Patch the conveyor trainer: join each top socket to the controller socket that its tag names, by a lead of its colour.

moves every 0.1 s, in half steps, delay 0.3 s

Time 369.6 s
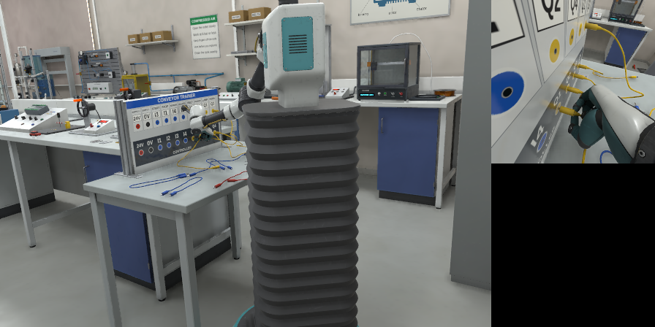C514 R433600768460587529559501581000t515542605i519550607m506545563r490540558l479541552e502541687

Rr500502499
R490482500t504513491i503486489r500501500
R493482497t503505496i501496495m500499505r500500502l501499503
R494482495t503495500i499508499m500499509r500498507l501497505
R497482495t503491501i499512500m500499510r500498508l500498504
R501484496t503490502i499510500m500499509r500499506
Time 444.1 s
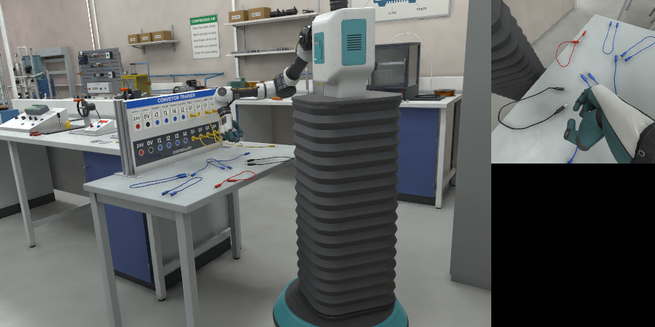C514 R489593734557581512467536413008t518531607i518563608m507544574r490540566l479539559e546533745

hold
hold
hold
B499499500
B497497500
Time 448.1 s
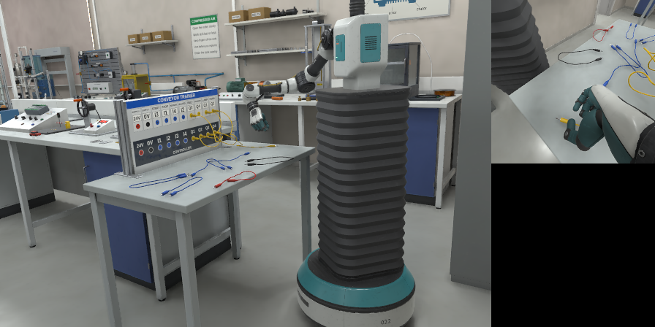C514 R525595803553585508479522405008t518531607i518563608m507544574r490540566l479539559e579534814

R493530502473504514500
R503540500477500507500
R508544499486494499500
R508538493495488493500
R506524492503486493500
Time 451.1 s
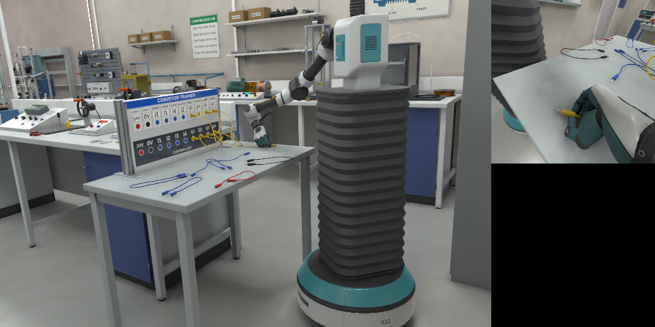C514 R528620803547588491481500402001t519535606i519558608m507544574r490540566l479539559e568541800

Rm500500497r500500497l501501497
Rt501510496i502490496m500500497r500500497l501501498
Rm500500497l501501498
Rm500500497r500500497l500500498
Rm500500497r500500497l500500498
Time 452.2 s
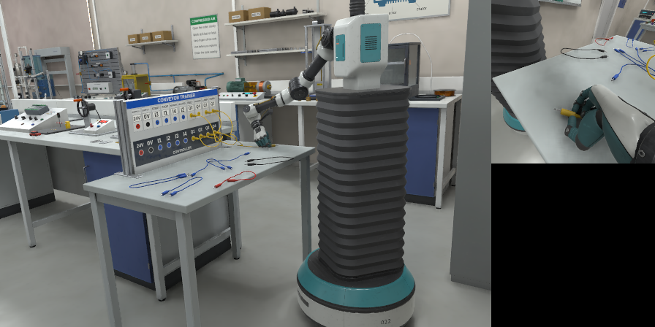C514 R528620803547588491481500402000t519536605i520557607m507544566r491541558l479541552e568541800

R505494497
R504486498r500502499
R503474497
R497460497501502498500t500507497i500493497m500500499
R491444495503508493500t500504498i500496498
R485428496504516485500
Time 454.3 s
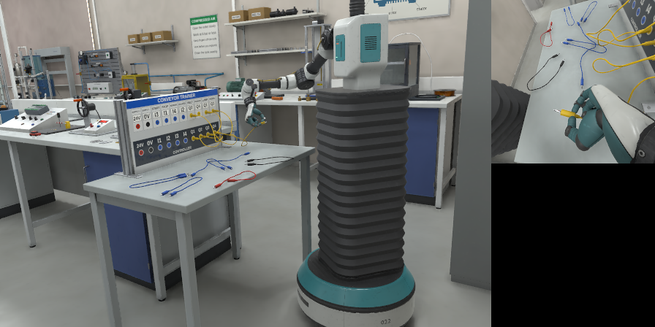C514 R517586791568567470432544441001t519535606i519557607m507545562r490543556l478542551e579530817

R480500476513540490500
R479498475512542492500
R480498474511542493500
R479498472509544495500
R479498472508544493500
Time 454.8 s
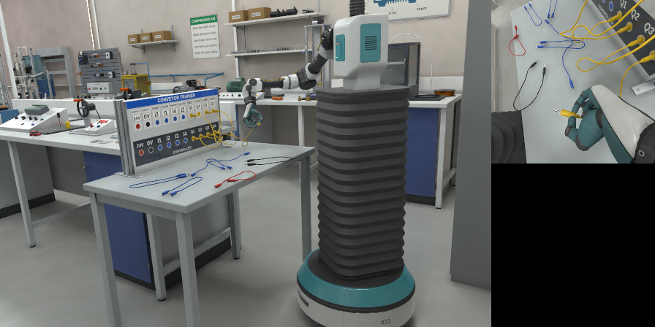C514 R512586785562565456422555471001t519535606i519557607m507545562r490543556l478542551e581530818

R478498470507544495500
R476494466505544497500
R475490461506544499500
R473486460504544501500
R473482460504544501500
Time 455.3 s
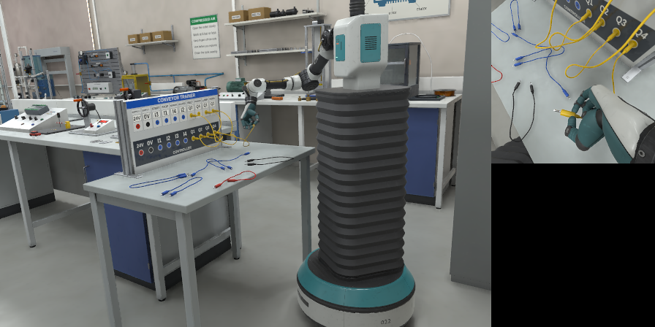C514 R506586778547566441420560504001t519535606i519557607m507545562r490543556l478542551e584531818

R470478461503544503500
R469476465502544504500
R469474472503544505500
R469474478503544505500
R468474482503544505500
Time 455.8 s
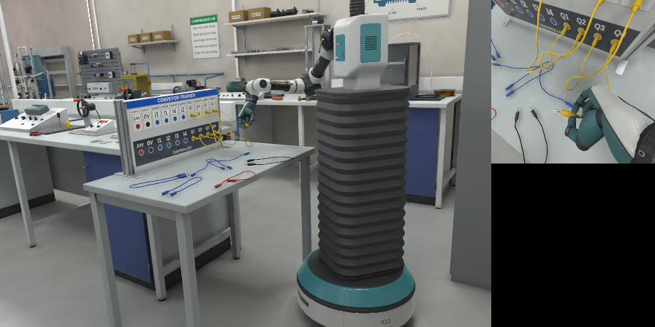C514 R499583769523568431426559534001t519535606i519557607m507545562r490543556l478542551e587537814

R470478486501544506500
R470478489501544506500
R471480492499544504500
R469480491497544503500
R472482490497544503500
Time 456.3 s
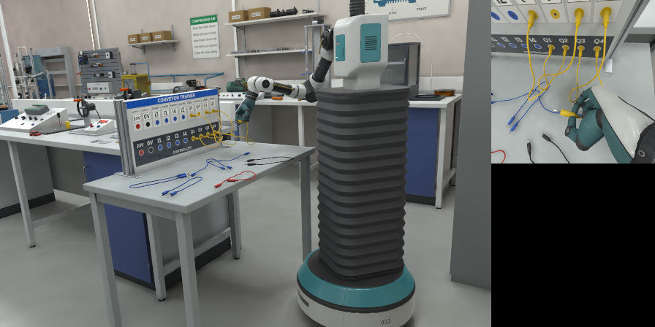C514 R490577765494570429441555559001t519535606i519557607m507545562r490543556l478542551e587546805

R472484490496544502500
R473484491496544502500
R473484491494544501500
R473484491496544499500
R473484491496542499500
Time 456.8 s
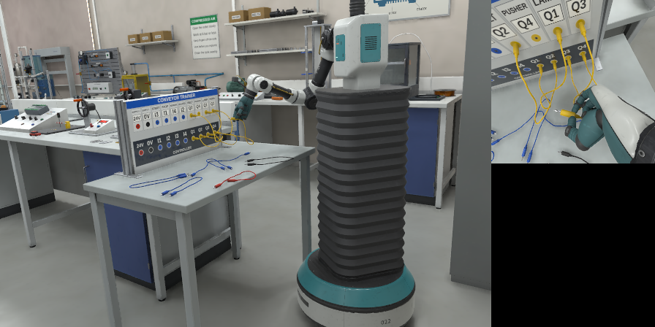C514 R482573764467568434464555575001t519535606i519557607m507545562r490543556l478542551e584554791

R472484493497542497500
R472484493497544497500
R471482495498546496500
R471482495499544494500
R469484493502544491500
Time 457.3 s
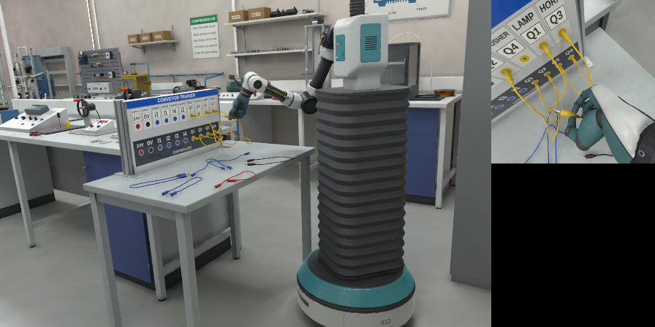C514 R475570763446566447493559581001t519535606i519557607m507545562r490543556l478542551e577558775

R469490493504542488500
R470494496505540484500
R465498502509536479500t501504499
R452498518512532476500
R441496532514526476500
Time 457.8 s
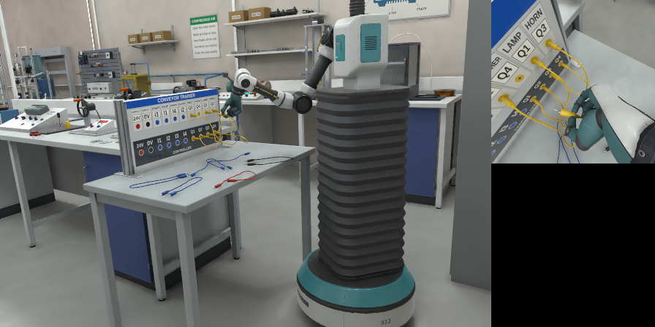C514 R467568763436570469525557578001t519535606i519557607m507545562r490543556l478542551e565555759

R434494537511518480500t502505498i501495497
R442494530507510485500t502507498i501494497
R466494516t501508497i501492496
Rt501509496i501491495
Rt501507497i501492496
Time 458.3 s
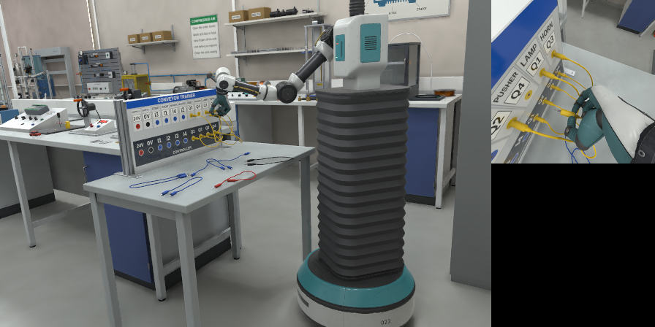C514 R454568769445583489551544574001t519535606i519557607m507545562r490543556l478542551e547541751

Rt501505498i501495498
hold
Ri501495497
hold
R500498497
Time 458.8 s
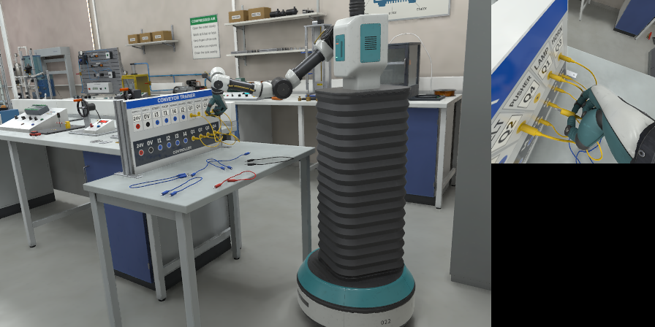C514 R451568771446584490553542574000t520536607i518557608m507545562r490543556l478542551e542535751

hold
hold
hold
R520496491504500501500
R541496481510500500500
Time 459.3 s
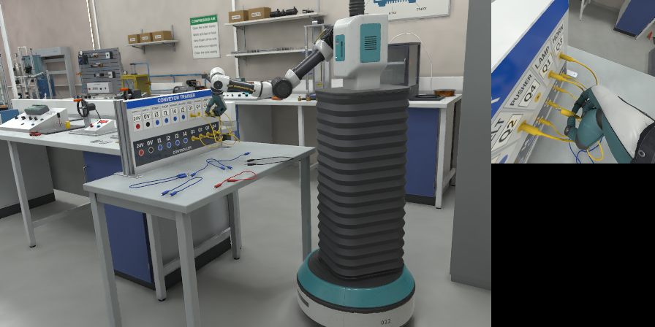C514 R451568770446584490553542574000t520536607i518557608m507545562r490543556l478542551e541535750

R565500467514500501500
R579506459516500503500
R588518455516502505500t500506497i501494497
R587530459513504506500t500508496i501492496
R587544472513506500500t501509495i502491495
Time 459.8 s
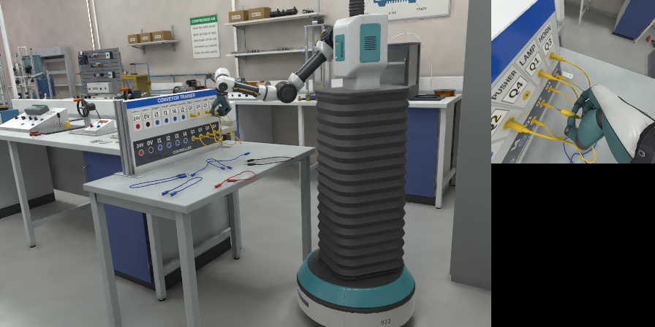C514 R459569767446584495552538576000t520536607i518557608m507545562r490543556l478542551e546541748

R586556489515510491500t501510495i502490494
R582566507517510485500t501506497i501494496
R576572520518510484500t501505498i501495497
R569578532518508484500
R559580542520506485500
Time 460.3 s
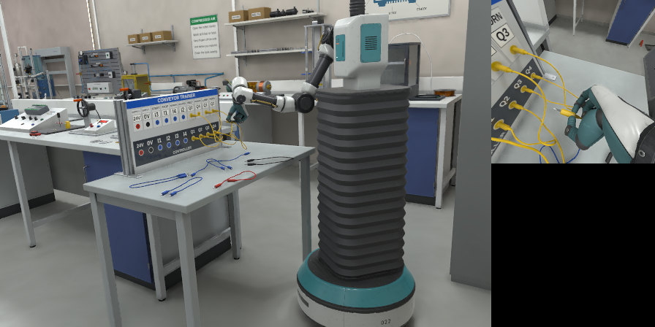C514 R479579761447584508556528578000t519536606i518557608m507545562r490543556l478542551e565554741

R549582550518502487500t500505498
R541584554517498488500
R536582554515496491500
R529578554513494493500
R520564542509494495500t501506497i501494497
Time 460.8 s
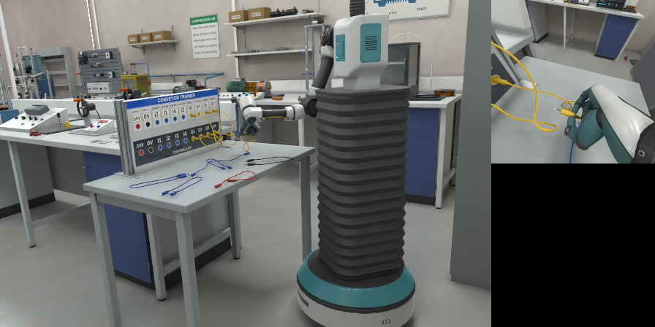C514 R493598771458588523562509578000t519536607i519557608m507545562r490543556l478542551e576560744

R515552530505494497500t501505497i501495497
R507536513t501507497i501494497
R505526504t501505497i501495497
R501518498
R501516498
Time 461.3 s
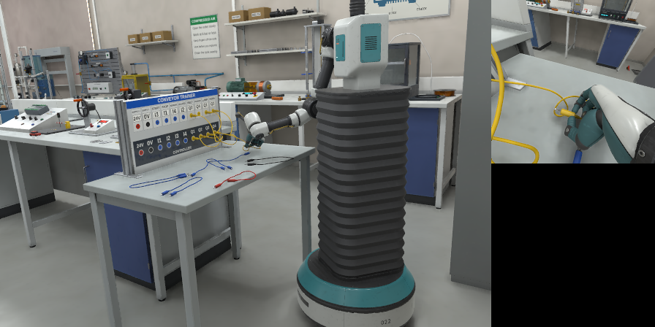C514 R498615782461587529558500581000t519535607i519557607m507545562r490543556l478542551e581562750

R501514498i501495498
R501510498
hold
Rt499506497i501494497
Rt499507497i501493497
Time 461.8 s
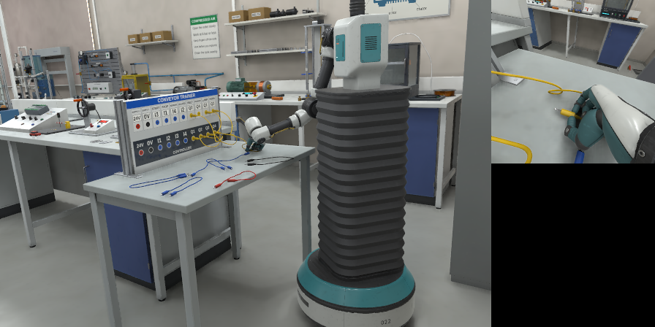C514 R499620782461587529558500581001t519535606i519557607m507545562r490543556l478542551e580562751

Rt499509496i501492496
Rt500510495i502491495
R501502498t500508496i502492496m500500501r500500501l500500501
Rt499503498i500498498m500499505r500499502
R501502498t499497500i499504500m500499510r500499505l501498504
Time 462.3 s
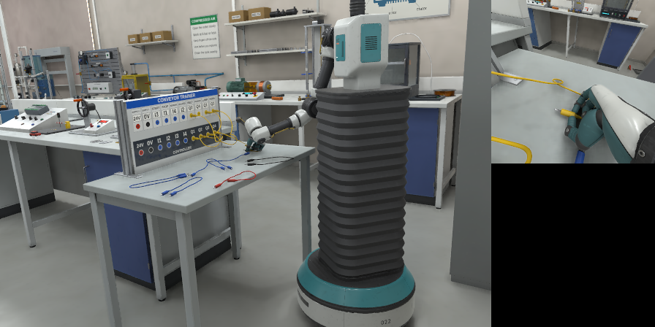C514 R498620782461587529558500581000t519536606i519557607m507545562r490543556l478542551e580562751

Rt499495501i499507501r500498505l501497507
Rt499494501i499507501m500500503r500499505
R503504500m499500502r500499504
Rt499496501i499504501m499500503r500499505l500500502
Rt499497502r499500505
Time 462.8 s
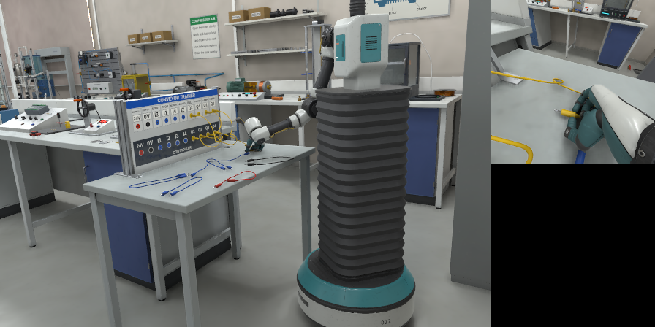C514 R498620782461587529558500581004t518533605i518561607m507544571r490541561l479539556e580562751

Rt499498501i499502501m500500502r499500505
Rt500505499i501495499m500500499r500501500l500500499
Rt501510496i502490496m500500497r500500497l501500497
Rt501515494i503486494
Rt500510496i501491496m500500497r500500497l501501497
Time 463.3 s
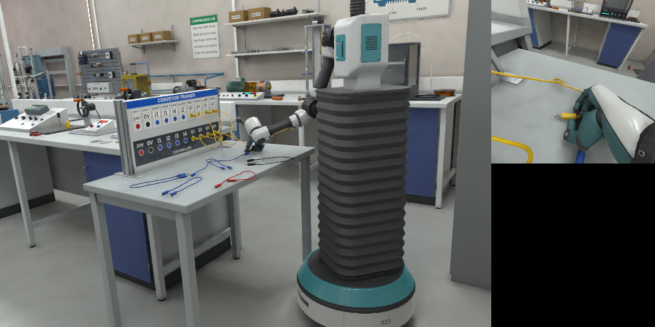C514 R498620782461587529558500581009t518530606i518564607m506544574r490540567l479539559e580562751

Rt500505499i500496499m500500497r500500497
Rt499500501i499500501m500500497l501501498
Rt499498501m500500497r500500497l500500498
Rt499503499i500496499m500500497l500500498
R501504496t500508497i501492497r500501497l500501498
